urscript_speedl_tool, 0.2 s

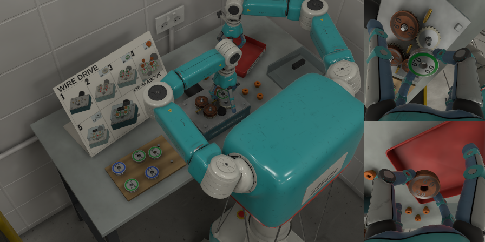R 186 1363 1397, 0 100 -1, 98 0 -19, 43, tips 0 -27 122, 76 0 122, 0 29 122, -75 0 122. L 135 1303 1086, -1 100 0, 92 1 38, 42, tips 0 27 122, 81 0 120, 0 -29 122, -85 0 118. Base. Camera 1453, -1 80 60, 100 1 0

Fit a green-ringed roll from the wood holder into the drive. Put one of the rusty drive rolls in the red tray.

speedl(in_tool([0.019, -0.001, 0.106, -0.01, 0.01, 0.32]), a=5) # right
rq_move(198) # right
set_thumb([0.000, 0.000, 0.000]) # right
set_index([0.000, 0.000, 0.000]) # right
set_middle([0.000, 0.000, 0.000]) # right
set_ring([0.000, 0.000, 0.000]) # right
speedl(in_tool([0.025, 0.060, 0.057, 0.00, 0.00, 0.00]), a=5) # left
rq_move(199) # left
set_thumb([0.000, 0.000, 0.000]) # left
set_index([0.000, 0.000, 0.000]) # left
set_middle([0.000, 0.000, 0.000]) # left
set_ring([0.000, 0.000, 0.000]) # left
set_base([0.000, 0.000, 0.00])
